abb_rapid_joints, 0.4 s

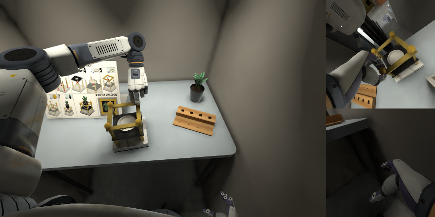R joints -51 2 0 108 -52 -3 114, 258 -201 672, 50 50 -70, 70 -71 0, 96, tips 15 -12 123, 21 106 124, 4 106 125, -13 107 122, -28 104 102. L joints 93 35 -98 72 125 -107 -124, 522 210 1010, 0 -1 -100, 96 28 -1, 17, tips 16 -30 124, 24 -63 125, 6 -63 125, -10 -43 56, -22 -42 51. Torso joints 718. Base. Camera 127 15 1427, 65 13 -75, 19 -98 0
T_ROB_R: MoveAbsJ [-50.6,2.0,-0.4,108.2,-51.7,-3.1,113.7], vmax, fine, tool0;
T_ROB_R: g_MoveTo 96.0;
T_ROB_R: Set_thumb [15.0,-12.1,123.1];
T_ROB_R: Set_index [21.1,105.7,124.2];
T_ROB_R: Set_middle [4.0,106.3,125.3];
T_ROB_R: Set_ring [-12.5,106.7,121.6];
T_ROB_R: Set_little [-28.1,104.4,102.2];
T_ROB_L: MoveAbsJ [93.1,34.9,-97.9,72.3,125.2,-106.6,-123.8], vmax, fine, tool0;
T_ROB_L: g_MoveTo 17.4;
T_ROB_L: Set_thumb [16.0,-30.5,123.8];
T_ROB_L: Set_index [24.5,-62.7,125.1];
T_ROB_L: Set_middle [5.8,-63.0,124.7];
T_ROB_L: Set_ring [-9.9,-42.8,55.7];
T_ROB_L: Set_little [-21.8,-41.6,50.5];
Set_torso [717.9];
Set_base [0.0,0.0,0.0];

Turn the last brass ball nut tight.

T_ROB_R: Set_thumb [14.9,-12.0,123.1];
T_ROB_R: Set_index [21.1,105.6,124.3];
T_ROB_R: Set_ring [-12.6,106.7,121.6];
T_ROB_L: MoveAbsJ [93.2,34.7,-97.8,72.5,124.4,-106.9,-123.7], vmax, fine, tool0;
T_ROB_L: g_MoveTo 2.7;
T_ROB_L: Set_thumb [15.0,-39.5,121.8];
T_ROB_L: Set_index [22.5,-57.7,124.1];
T_ROB_L: Set_middle [5.9,-59.3,123.6];
T_ROB_L: Set_ring [-10.0,-43.1,55.6];
T_ROB_L: Set_little [-21.4,-41.6,50.5];
Set_base [0.0,-0.1,0.0];
